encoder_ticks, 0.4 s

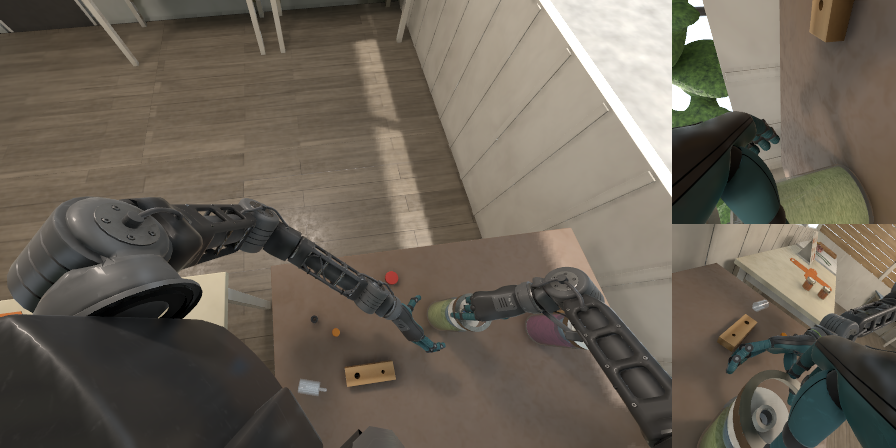R joints 84 25 -123 66 -44 74 54, 490 -156 219, 0 0 -100, -86 51 0, 63, tips 15 -7 124, 15 96 126, 7 45 63, -10 43 56. L joints 24 20 -79 81 1 -4 -41, 412 -120 105, 78 -35 -51, 41 91 0, 96, tips 15 21 118, 21 -115 119, 4 -115 120, -12 -116 116. Torso joints 583. Base. Head 52 69. Camera 195 43 921, 22 28 -93, 78 -62 0
3003,2327,652,2798,1550,2886,2666,63,15,-7,124,15,96,126,7,45,63,-10,43,56,2318,2272,1147,2969,2057,2008,1581,96,15,21,118,21,-115,119,4,-115,120,-12,-116,116,583,0,0,2048,2635,2831

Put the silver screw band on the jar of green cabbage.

3002,2326,653,2795,1551,2887,2665,48,16,23,127,17,67,127,7,45,63,-10,43,56,2321,2254,1149,2945,2048,2024,1573,96,15,21,118,21,-115,119,4,-115,119,-12,-115,116,583,0,0,2048,2635,2831
